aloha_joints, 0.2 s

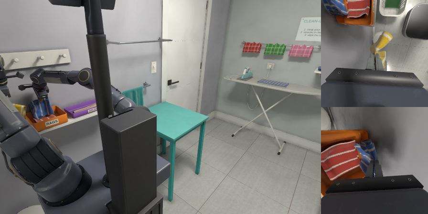R joints -20 71 16 31 -54 57 -54, 768 20 366, 60 1 -80, 80 1 60, 3. L joints -3 27 12 75 -29 72 -71, 560 202 441, 20 0 -98, -98 1 -20, 3. Torso joints 591. Base. Camera -529 267 796, 63 -66 -40, -72 -69 1
[-0.046, 0.479, 0.217, 1.314, -0.508, 1.262, -1.248, 0.03, -0.342, 1.236, 0.287, 0.549, -0.945, 0.998, -0.943, 0.03, 0.591, 0.000, 0.000, 0.000]

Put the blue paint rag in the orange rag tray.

[-0.045, 0.479, 0.217, 1.314, -0.508, 1.262, -1.248, 0.03, -0.339, 1.237, 0.284, 0.560, -0.947, 0.985, -0.936, 0.03, 0.591, 0.000, 0.000, 0.000]
